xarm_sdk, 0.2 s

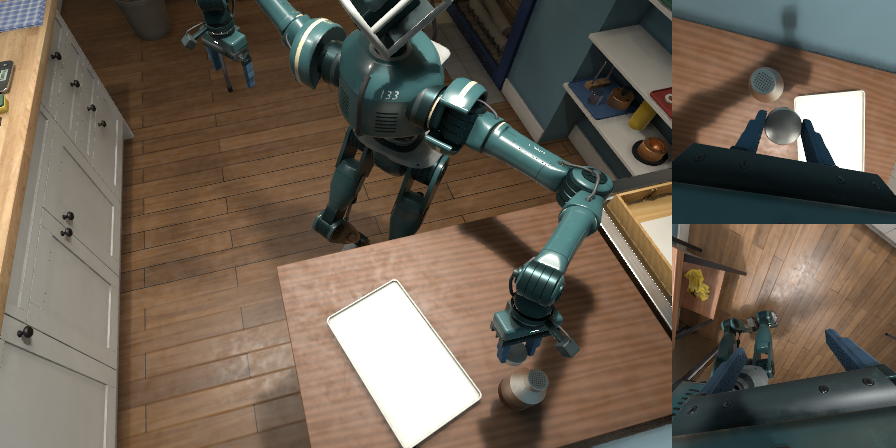R 261 -324 1186, 0 0 -100, 0 -100 0, 110. L 441 579 1053, 19 22 -96, 76 -65 0, 48. Base. Camera 825 452 1918, -41 -33 -85, -60 80 -3
right.set_servo_cartesian([261.4, -324.0, 1185.7, -180.0, -0.1, 0.0])
right.set_gripper_position(850)
left.set_servo_cartesian([441.5, 579.4, 1053.0, 179.9, -17.0, 49.7])
left.set_gripper_position(371)
base.move(0.0, 0.0, 0.0)

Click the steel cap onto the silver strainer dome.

right.set_servo_cartesian([261.4, -324.0, 1185.7, -180.0, 0.0, 0.0])
left.set_servo_cartesian([444.8, 629.3, 1052.9, 180.3, -17.6, 53.1])
left.set_gripper_position(298)
base.move(-0.1, 0.0, 0.0)
